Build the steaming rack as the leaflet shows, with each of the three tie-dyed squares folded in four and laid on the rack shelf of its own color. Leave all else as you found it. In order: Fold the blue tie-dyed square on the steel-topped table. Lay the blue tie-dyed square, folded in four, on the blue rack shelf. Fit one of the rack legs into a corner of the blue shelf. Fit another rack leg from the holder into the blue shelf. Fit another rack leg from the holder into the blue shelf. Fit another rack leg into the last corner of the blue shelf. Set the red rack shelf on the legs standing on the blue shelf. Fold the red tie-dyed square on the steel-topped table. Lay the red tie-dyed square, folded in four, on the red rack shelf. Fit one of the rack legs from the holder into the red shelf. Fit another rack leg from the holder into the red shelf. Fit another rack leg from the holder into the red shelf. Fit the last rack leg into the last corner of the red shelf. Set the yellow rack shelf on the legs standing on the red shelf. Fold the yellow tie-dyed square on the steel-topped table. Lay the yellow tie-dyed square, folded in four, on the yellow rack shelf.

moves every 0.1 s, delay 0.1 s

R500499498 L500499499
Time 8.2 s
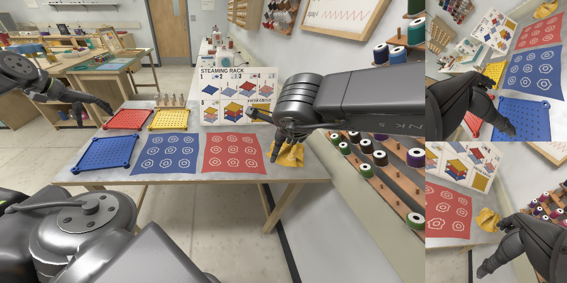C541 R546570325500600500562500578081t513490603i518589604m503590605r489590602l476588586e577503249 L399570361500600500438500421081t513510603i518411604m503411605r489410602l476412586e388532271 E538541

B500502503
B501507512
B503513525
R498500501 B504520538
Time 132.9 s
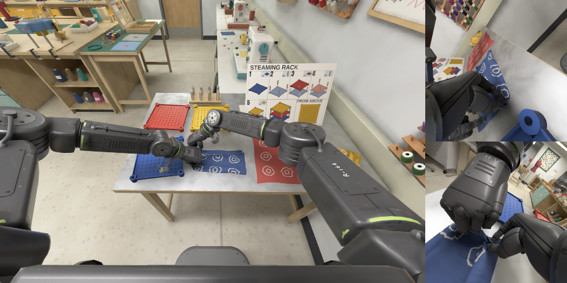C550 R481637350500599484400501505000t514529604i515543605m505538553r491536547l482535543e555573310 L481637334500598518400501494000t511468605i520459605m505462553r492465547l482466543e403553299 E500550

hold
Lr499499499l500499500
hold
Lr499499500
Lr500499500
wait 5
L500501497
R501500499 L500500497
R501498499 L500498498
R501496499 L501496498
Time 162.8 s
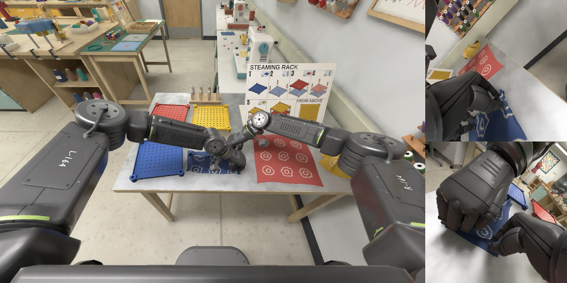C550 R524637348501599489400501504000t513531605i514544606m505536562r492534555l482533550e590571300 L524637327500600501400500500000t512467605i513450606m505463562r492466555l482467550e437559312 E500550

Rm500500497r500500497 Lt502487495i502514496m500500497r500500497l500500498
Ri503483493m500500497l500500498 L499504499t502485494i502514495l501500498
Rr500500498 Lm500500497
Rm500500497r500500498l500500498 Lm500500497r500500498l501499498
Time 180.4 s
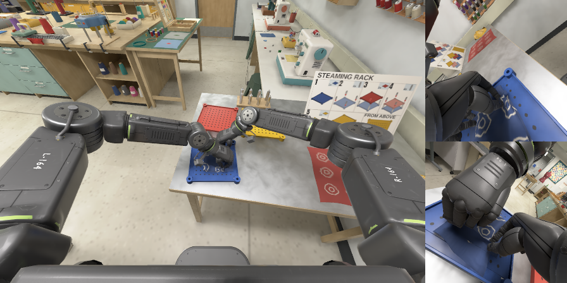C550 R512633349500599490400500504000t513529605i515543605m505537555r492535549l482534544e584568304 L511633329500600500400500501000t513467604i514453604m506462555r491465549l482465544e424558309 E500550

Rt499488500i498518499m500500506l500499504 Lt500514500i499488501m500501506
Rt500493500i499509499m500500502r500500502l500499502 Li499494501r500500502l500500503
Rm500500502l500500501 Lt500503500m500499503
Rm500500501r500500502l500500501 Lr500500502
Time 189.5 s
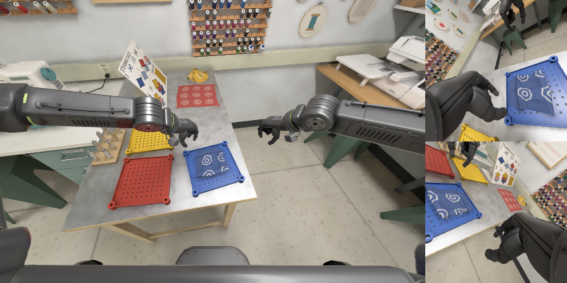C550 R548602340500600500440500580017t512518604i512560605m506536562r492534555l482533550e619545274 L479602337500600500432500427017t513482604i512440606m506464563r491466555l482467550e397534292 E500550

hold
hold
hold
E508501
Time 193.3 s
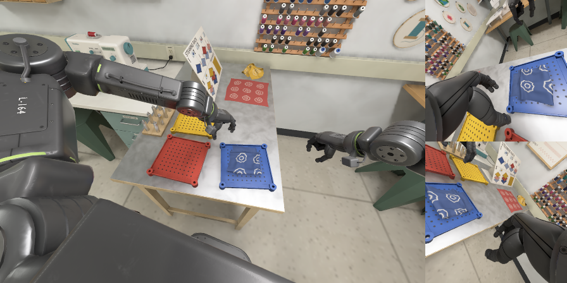C552 R582602317500600500471500596017t512518604i512560605m506536562r492534555l482533550e626544231 L505600340501600500419500442052t513491605i519426605m505428605r491466555l482467550e413535319 E520552

L446494512500481500500t500494500i500512500m500511500
L445495513500480501500t500496500i500505500m500505500
L445497514500480501500i500504500m500504500
L445498514500480501500t500496500i500501500m500501500
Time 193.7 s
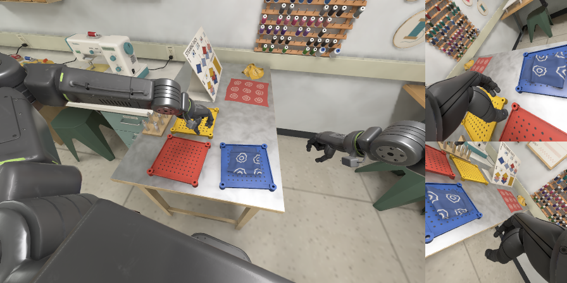C552 R582602318500600500471500596017t512518604i512560605m506536562r492534555l482533550e626544231 L489598344501600500432501427035t513484605i519436605m505437605r491466555l482467550e402537311 E520552

L446499516500480501500t500499500i500502500
L446499517500481501500t500497500i500502500m500502500
L446499519500481501500t500501500m500501500
L445500520500482501500
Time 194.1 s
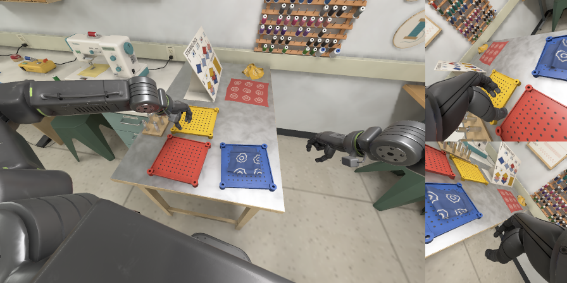C552 R582602318500600500471500596017t512518604i512560605m506536562r492534555l482533550e626544231 L471598350501600500450500413031t513482605i519438605m505439605r491466555l482467550e391543300 E520552

L443501521500482501500
L440502523500483501500
L438504525500483501500
L438506526500484501500
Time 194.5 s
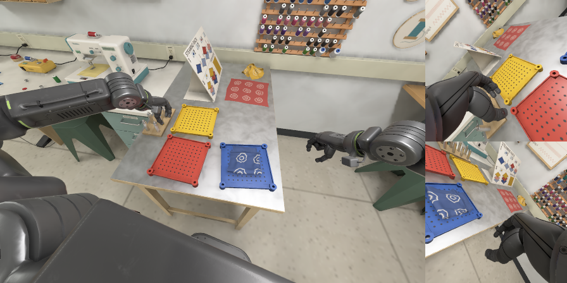C552 R582602318500600500471500596017t512518604i512560605m506536562r492534555l482533550e626544232 L451599357501600500469500405031t513483605i519439605m505439605r491466555l482467550e384549290 E520552

L441508526500484501500
L444510526501484501500
L451512526501483500500
L458514525501484500500
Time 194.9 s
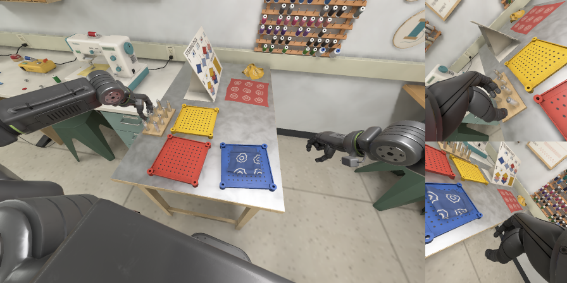C552 R582602318500600500471500596017t512518604i512560605m506536562r492534555l482533550e627544232 L432602367501600499488500401031t513483605i519439605m505439605r491466555l482467550e381552285 E520552

L468518522501485501500
L477523518501488501500
L486523512500491501500
L492521507500494501500
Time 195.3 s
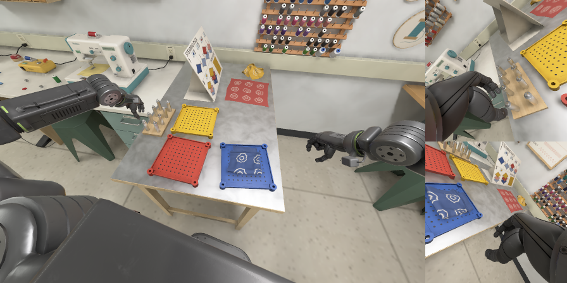C552 R582602318500600500471500596017t512518604i512560605m506536562r492534555l482533550e627544232 L421608374501600500504500400031t513483605i519439605m505439605r491466555l482467550e382551286 E520552

L497513504
L499506501
hold
hold
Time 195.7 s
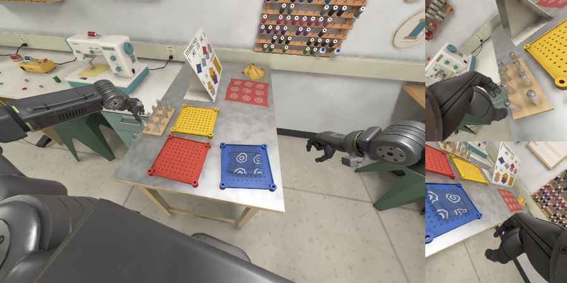C552 R582602318500600500471500596017t512518604i512560605m506536562r492534555l482533550e627544231 L419613376500600500508500400031t513483605i519439605m505439605r491466555l482467550e383551289 E520552

hold
hold
hold
L501499499
hold
hold
L501499499
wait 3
L500502499
L500505499
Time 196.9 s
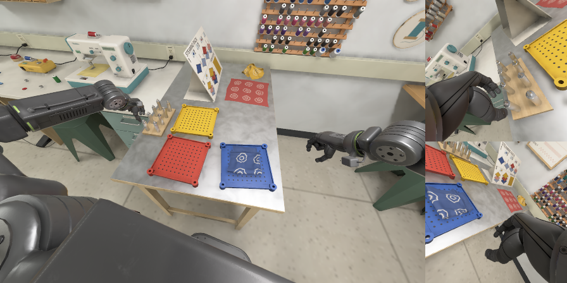C552 R582602318500600500471500596017t512518604i512560605m506536562r492534555l482533550e627544232 L420613376500600500508500400031t513483605i519439605m505439605r491466555l482467550e383551289 E520552

L500510499
L500515499
L500519499
L500521499
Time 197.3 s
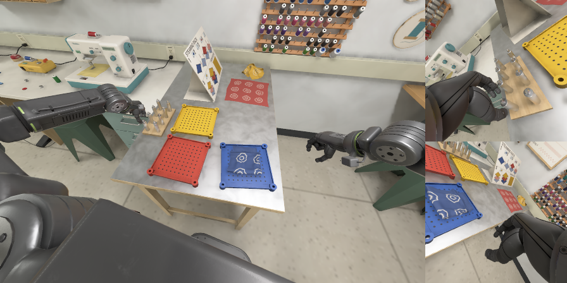C552 R582602318500600500471500596017t512518604i512560605m506536562r492534555l482533550e627544232 L420618376500600499508500400031t513483605i519439605m505439605r491466555l482467550e384551290 E520552

L500520499501500500500
L500519498
L500514499
L500510499
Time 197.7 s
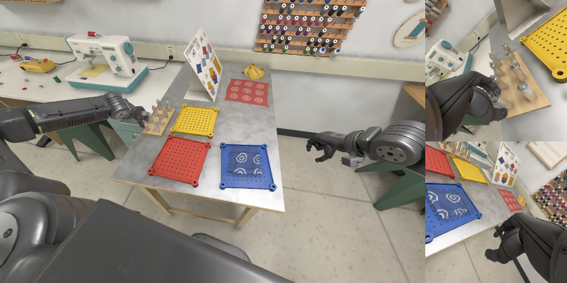C552 R582602318500600500471500596017t512518604i512560605m506536562r492534555l482533550e626544231 L420624376500600500508500400031t513483605i519439605m505439605r491466555l482467550e385552292 E520552

hold
hold
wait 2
Lt500495500i500505500m500504500
hold
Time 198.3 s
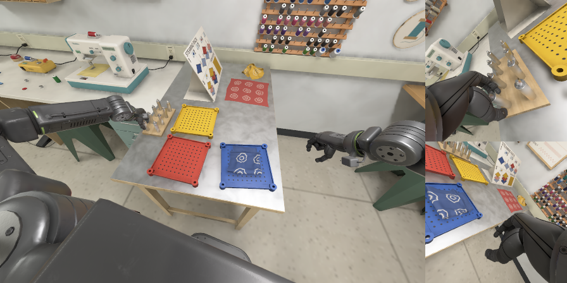C552 R582602318500600500471500596017t512518604i512560605m506536562r492534555l482533550e627544231 L420626376500600500508500400031t513483605i519439605m505439605r491466555l482467550e385552293 E520552

Lt500495500i500505500m501504500
Lt500495500i500505500m501504500
Lt500495500i500505500m500505500
Li500505500m500505500
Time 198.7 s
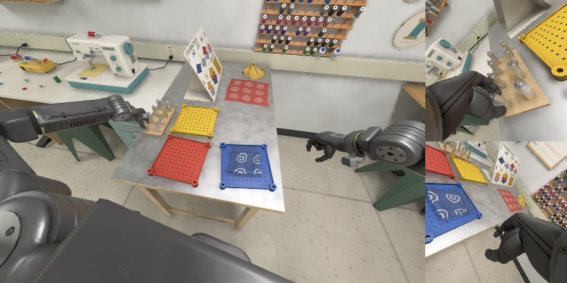C552 R582602318500600500471500596017t512518604i512560605m506536562r492534555l482533550e626544231 L420626376500600500508500400019t513477605i519446605m506444605r491466555l482467550e385552293 E520552

Lt500495500i500505500m500505500
Lt500499500i500501500m500505500
Lm500505500
Lt500493498i500505499m500502499
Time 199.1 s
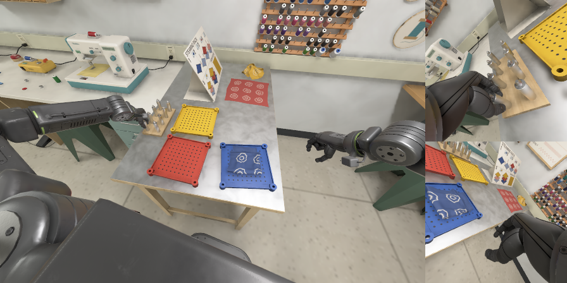C552 R582602318500600500471500596017t512518604i512560605m506536562r492534555l482533550e626544231 L420626376500600500508500400013t513474605i520449606m506449605r491466555l482467550e385552293 E520552

Lt502482494i499510497m499505497r500500498l500500498
Lt502478492i498511496m499507496l501500498
Lr500500498
Li498511496m500508496r500500498l501499498
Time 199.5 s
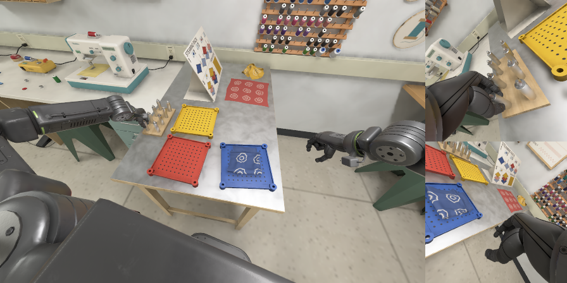C552 R582602318500600500471500596017t512518604i512560605m506536562r492534555l482533550e627544231 L420626376500600500508500400010t512473604i520450606m505450605r491466554l482467548e385552293 E520552

Lm500509496r500500498
Li498512496r500500498l500500498
Lr500500498l500500498
hold
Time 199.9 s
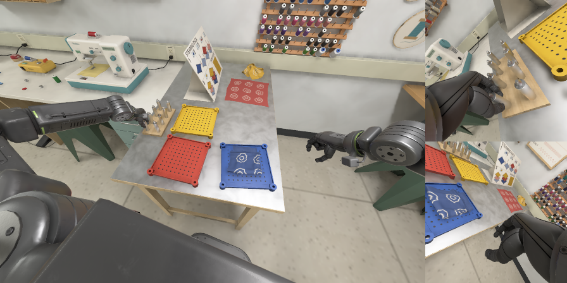C552 R582602318500600500471500596017t512518604i512560605m506536562r492534555l482533550e627544231 L420626376500600500508500400010t512472604i520450606m505450605r491466551l482466546e385552293 E520552

Lr500500498l500500498
hold
Lr500499498l500499498
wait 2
L500496498
L500493498t503480493r500499499
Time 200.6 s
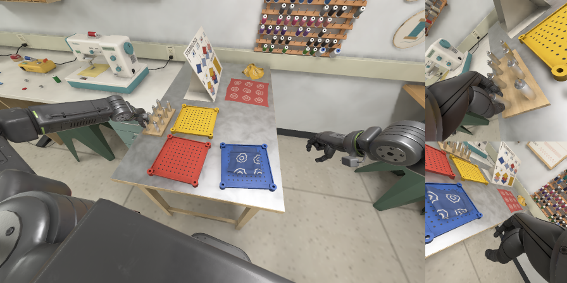C552 R582602318500600500471500596017t512518604i512560605m506536562r492534555l482533550e627544231 L420626376500600500508500400010t512472604i520450606m505450605r492465548l482465543e385552293 E520552

L500490498
L500489499
L500489499500500499500
L500489499
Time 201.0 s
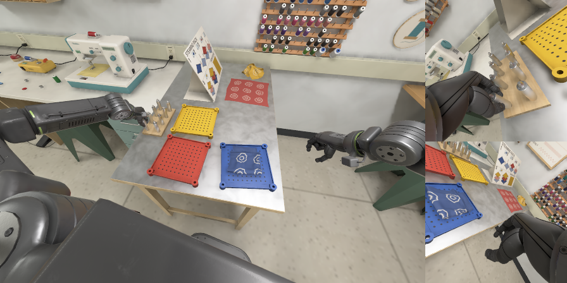C552 R582602318500600500471500596017t512518604i512560605m506536562r492534555l482533550e627544231 L420624375500600500508500400010t512472604i520450606m505450605r492464547l482465543e385552292 E520552

hold
hold
hold
hold
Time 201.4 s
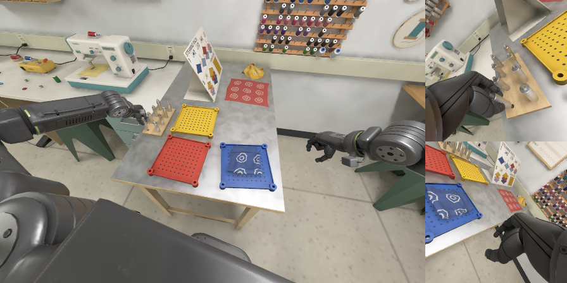C552 R582602318500600500471500596017t512518604i512560605m506536562r492534555l482533550e627544231 L419621376501600500508500400010t512472605i520450606m505450605r492464547l482465543e384552291 E520552

L499490496
L499480494500501501500
L500465490500503501500
L503457486499504501500
L511458482499507500500t503479492i498513495
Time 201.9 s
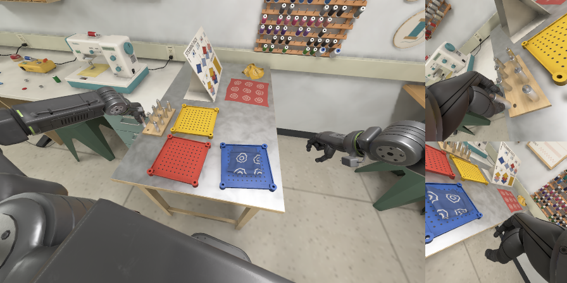C552 R582602318500600500471500596017t512518604i512560605m506536562r492534555l482533550e627544231 L419614374500600500506500400010t512472605i520450606m505450605r492464547l482465543e382552286 E520552

L521464480500510500500t504476490i497514494m499510495
L536473479500512500500t504474488i497516493m499512494
L549479479500514500500
L560485479499515500500
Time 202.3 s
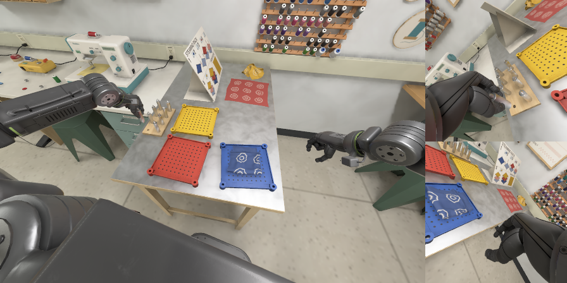C552 R582602318500600500471500596017t512518604i512560605m506536562r492534555l482533550e627544232 L425603368500600500497500400009t512472604i520450606m504451605r492464547l482465543e381552283 E520552

L565490480499516500500t504475489i496517493m501510495
L565494482499515500500
L563497484500515500500
L561500486500514499500e521488532
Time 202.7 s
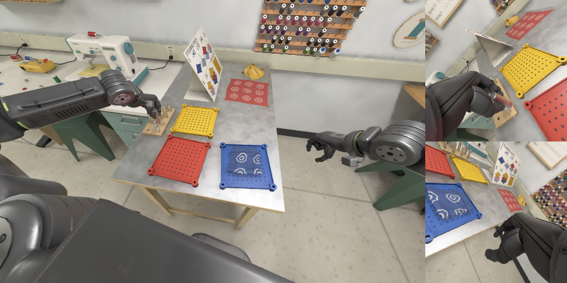C552 R582602318500600500471500596017t512518604i512560605m506536562r492534555l482533550e626544232 L446599362499600500480500402008t513471604i521449606m505452605r492464547l482465543e384550290 E520552

L561501488500514499500
L561501490500514499500
L562502491500514499500
L562503492500514499500
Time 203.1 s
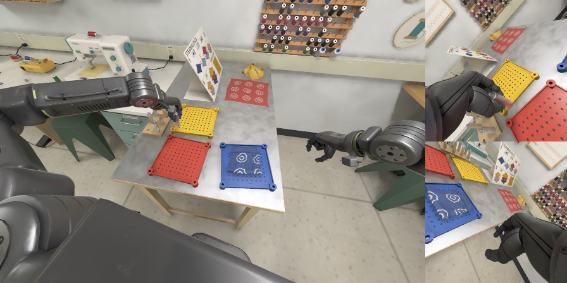C552 R582602318500600500471500596017t512518604i512560605m506536562r492534555l482533550e626544232 L467599358499600500464500407008t513471604i521449606m505451605r492464547l482465543e392546302 E520552

L562504493500513500500
L562504494500513500500i495518492e546491537
L563504495500513499500e548491534
L563504495500514499500
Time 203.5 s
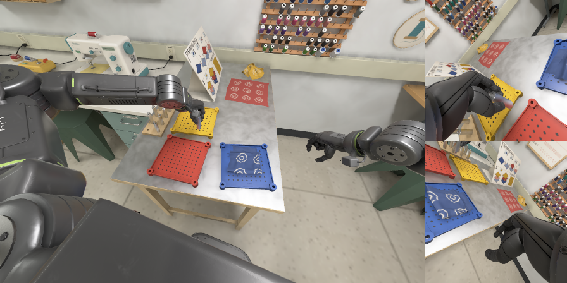C552 R582602318500600500471500596017t512518604i512560605m506536562r492534555l482533550e626544231 L488601356499600500450499414008t513471604i520449606m505452605r492464547l482465543e405543314 E520552

L562505495500514499500i499518492m500509495
L562506495500514499500t500475489i501519492m500508496
L561507495500513499500
L561507495500513499500e554504518
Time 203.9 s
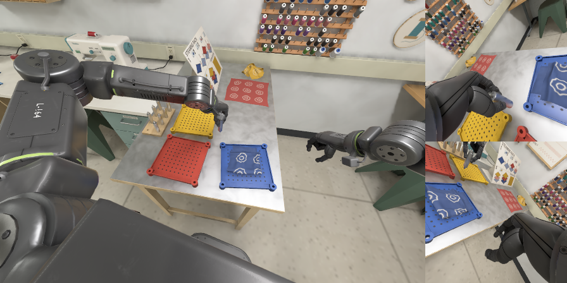C552 R582601317500600500471500596017t512518604i512560605m506536562r492534555l482533550e626544231 L512603354499600499435499424009t514471604i521448606m506453604r492464547l482465543e426541326 E520552

L560507495501513499500e553502514
L562508493501511499500
L564511493501509499500t505476490i494518492
L564515492500508499500
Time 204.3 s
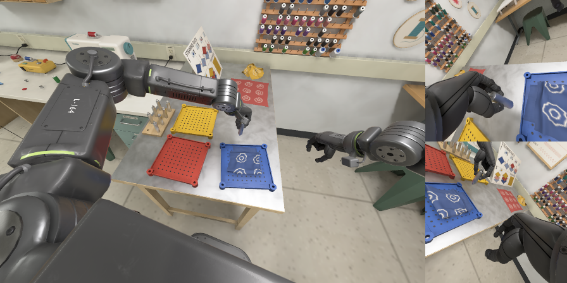C552 R582602317500600500471500596017t512518604i512560605m506536562r492534555l482533550e626544231 L530606353499600499425499434008t510471604i522450605m506451605r492464547l482465543e440542330 E520552

L561519493500507499500
L551521494501506499500t505474489i502518493e550516497
L539523495501505499500t502474488i503517494m500506496
L524522496
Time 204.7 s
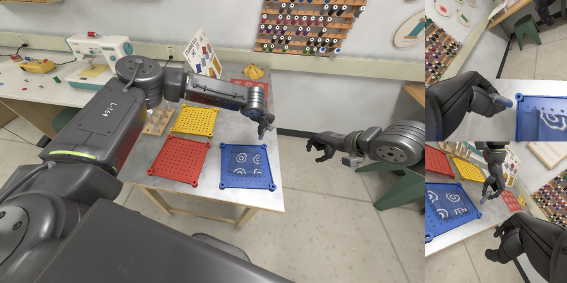C552 R582602317500600500471500596017t512518604i512560605m506536562r492534555l482533550e626544231 L551612350499600499420498440009t515473605i515449605m505453604r492464547l482465543e460547330 E520552

L512519498t500474489i499519493m499506497
L504513499
Lt500480492i499519493m499506498r500499499
Lt501484494i499516493m500504498
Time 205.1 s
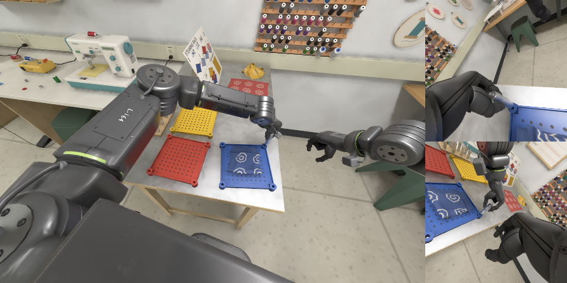C552 R582601317500600500471500596017t512518604i512560605m506536562r492534555l482533550e626544231 L558618349499600499418499443008t512471604i518448606m505452604r492464547l482465543e467551329 E520552

hold
Lt505484494
Li497515494
hold
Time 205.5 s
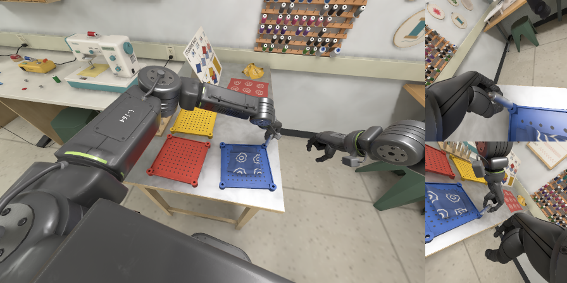C552 R582601317500600500471500596017t512518604i512560605m506536562r492534555l482533550e626544231 L558619350499600500418499443007t509471604i520449606m505453604r492463547l482465543e467552329 E520552

L498499500
L497499500
Lt506483494m500503499
hold
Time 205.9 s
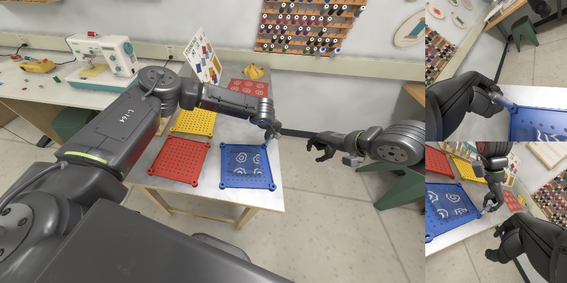C552 R582601317500600500471500596017t512518604i512560605m506536562r492534555l482533550e626544231 L558619350499600500418499443007t510471604i521449606m505453604r492463547l482465543e467552329 E520552

L498499499
hold
hold
Lt507483494i496516494
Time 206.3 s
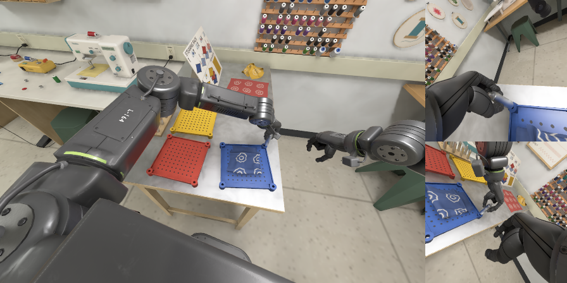C552 R582601317500600500471500596017t512518604i512560605m506536562r492534555l482533550e626544231 L558619350499600500418499443008t511471604i521449606m505453604r492463547l482465543e467552329 E520552

hold
hold
hold
Lt503483494i498518493m500501500
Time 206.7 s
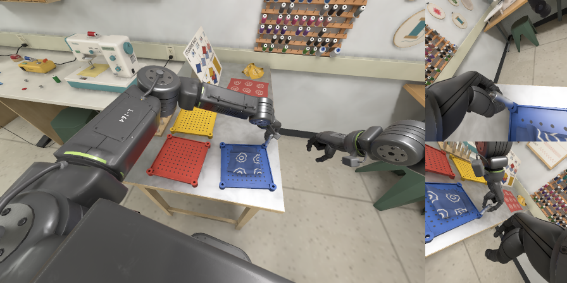C552 R582601317500600500471500596017t512518604i512560605m506536562r492534555l482533550e626544231 L558619350499600500418499443008t514471604i519448606m505454604r492463547l482465543e467552329 E520552

hold
L498500499501501499500
L498501500502500498500
L497502500504500497500
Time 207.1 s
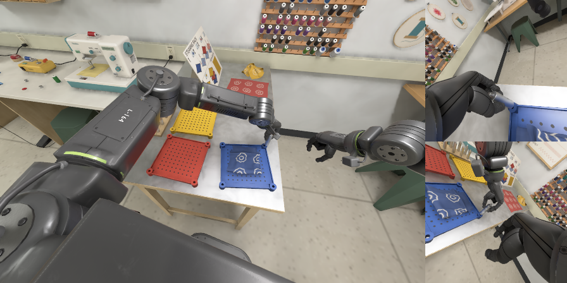C552 R582601317500600500471500596017t512518604i512560605m506536562r492534555l482533550e626544231 L558619350500600500418500443008t513472604i521448606m505454604r492463547l482465543e466552329 E520552

L497502500505500497500
L497502499505500497500
L497502499504500497500
L497502500503500498500
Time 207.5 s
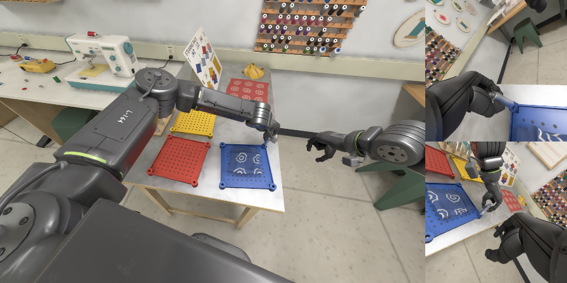C552 R582601317500600500471500596017t512518604i512560605m506536562r492534555l482533550e626544231 L557620350503600505418506443008t513472604i521448606m505454604r492463547l482465543e465553330 E520552

L498501500502500498500
hold
hold
hold
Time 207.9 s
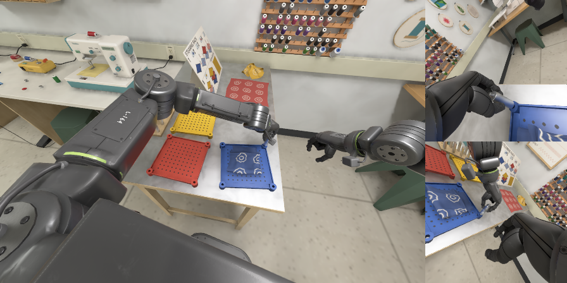C552 R582601317500600500471500596017t512518604i512560605m506536562r492534555l482533550e626544231 L557621350505600508418509443008t513472604i521448606m505454604r492463547l482465543e464554330 E520552

hold
L498501499
L498502499
L498503499m500500499
L499503499
L499503499
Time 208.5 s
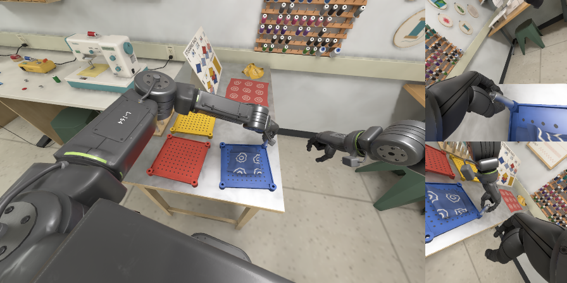C552 R582601317500600500471500596017t512518604i512560605m506536562r492534555l482533550e626544231 L557621350505600508418509443008t513472604i521448606m505454604r492463547l482465543e463555330 E520552

L499504499
L499504500
L499504500
L499503499
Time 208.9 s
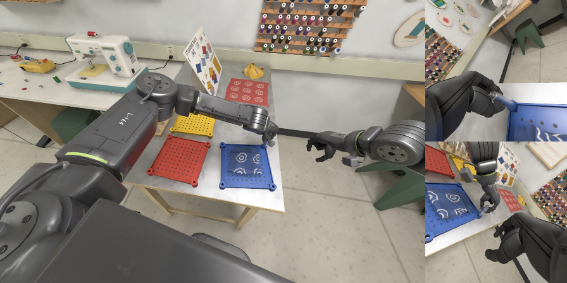C552 R582601317500600500471500596017t512518604i512560605m506536562r492534555l482533550e626544231 L557623350505600508418509443008t513471604i521448606m505453604r492463547l482465543e464556330 E520552

L499503499
L498504499
L498504499t504482493i496518492m500501500
Lt505480492i496520491m500502500
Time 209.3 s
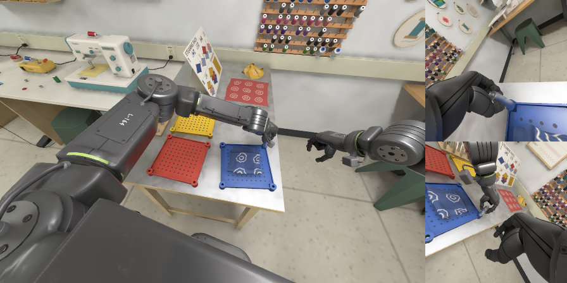C552 R582601317500600500471500596017t512518604i512560605m506536562r492534555l482533550e626544231 L557624350505600508418509443008t512471604i521448606m505453604r492463547l482465543e464557330 E520552

Lt505478490i496521490m500503499
L499502500t506477490m500504499
L498501500i495522490
Li493522490
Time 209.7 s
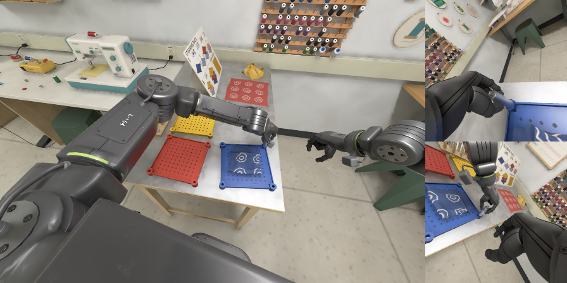C552 R582601318500600500471500596017t512518604i512560605m506536562r492534555l482533550e626544231 L557624351505600508418509443006t511470604i523449606m505454604r492463547l482465543e464557330 E520552

L498500498
L500499498
L500500499
L500499499t508477490
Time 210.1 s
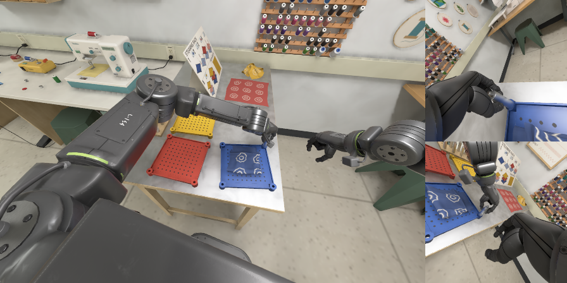C552 R582601317500600500471500596017t512518604i512560605m506536562r492534555l482533550e626544231 L557624350505600508418509443006t511470604i521448606m505454604r492463547l482465543e464557330 E520552

L498499498
L498500498
L499501499t507483494i497519492m500499500
L499502500t506484495i497518493m500498501
